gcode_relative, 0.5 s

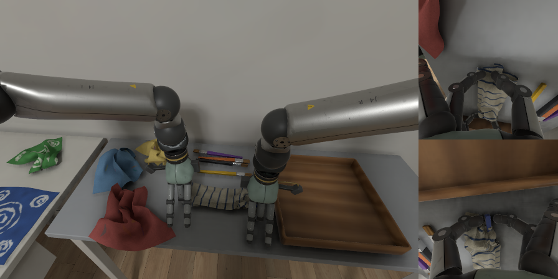R 475 -103 2, 0 0 -100, -100 4 0, 16, tips 0 -18 129, 23 103 129, 0 16 130, -23 101 131. L 486 104 21, -13 -13 -98, 99 -3 -12, 7, tips 0 14 145, 23 -102 129, 0 -11 147, -23 -102 130. Base. Camera 139 8 552, 75 7 -65, 9 -100 0

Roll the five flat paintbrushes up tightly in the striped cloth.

T1 G91 G1 X0.0 Y0.0 Z0.0 A0.0 B0.0 C0.0 S3.6
T1 M100 (thumb) 0.0 4.6 0.3
T1 M100 (middle) 0.0 -4.9 0.0
T2 G91 G1 X0.0 Y0.0 Z0.0 A0.0 B0.0 C0.0 S9.4
